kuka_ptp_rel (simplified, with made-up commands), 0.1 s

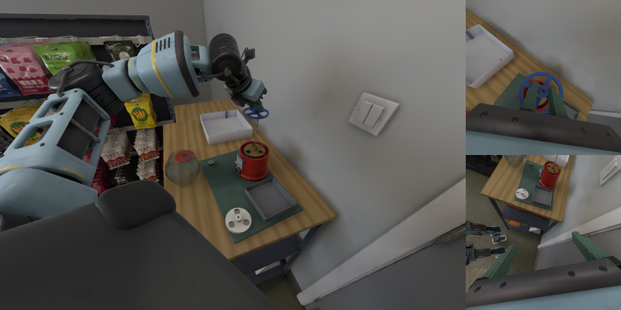R joints 43 131 14 142 -29 42 -50, 310 -193 1215, 38 50 -78, 92 -11 38, 110. L joints 134 59 -96 105 -104 68 44, 599 311 1159, 66 -6 -75, -9 -100 0, 21. Torso joints 448. Base. Head 39 40. Camera 156 54 1372, 60 48 -64, 63 -78 0

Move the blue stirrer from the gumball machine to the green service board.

R: PTP_REL {A1 -0.37, A2 0.05, A3 -0.06, A4 0.06, A5 -0.13, A6 -0.26, A7 -0.05}
L: PTP_REL {A1 0.73, A2 2.14, A3 -0.03, A4 4.49, A5 -1.40, A6 2.36, A7 4.23}
L: GRIP(0.0)
SET_torso({t1 1.0})
